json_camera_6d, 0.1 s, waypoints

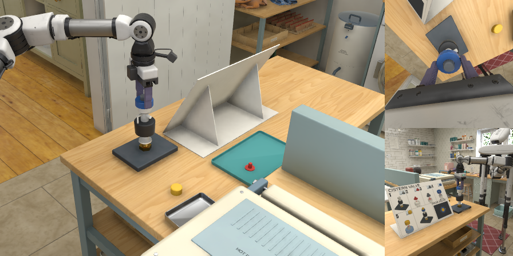R -145 -84 1322, -4 85 53, 45 49 -75, 54. Base. Camera 845, 4 -84 -54
{"arm": {"position": [-0.145, -0.084, 1.322], "rotation": [0.892, -0.206, 0.401, 0.449, 0.490, -0.747], "gripper": 0.054}, "base": [0.000, 0.000, 0.000]}

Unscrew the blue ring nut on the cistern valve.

{"arm": {"position": [-0.144, -0.085, 1.323], "rotation": [0.397, -0.478, 0.783, 0.916, 0.250, -0.312], "gripper": 0.042}, "base": [0.000, 0.000, 0.000]}
